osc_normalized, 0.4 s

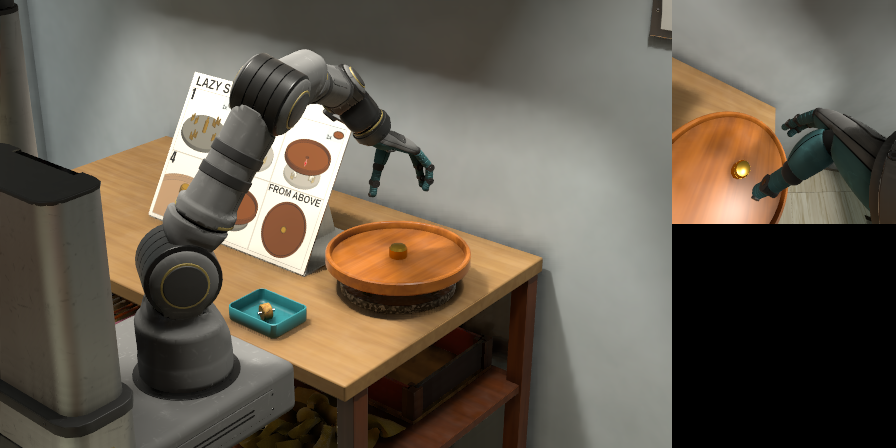R 570 25 188, 0 0 -100, 87 -49 0, 80, tips 12 -8 104, 20 85 105, 6 85 106. Base. Camera -804 -1039 917, 68 60 -42, 65 -76 -1

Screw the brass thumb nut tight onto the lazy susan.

[-0.001, 0.002, 0.130, 0.000, 0.000, 0.000, -1.00, 0.000, 0.000, 0.000, 0.007, 0.018, -0.007, 0.000, 0.000, 0.000, 0.000, 0.000, 0.000]
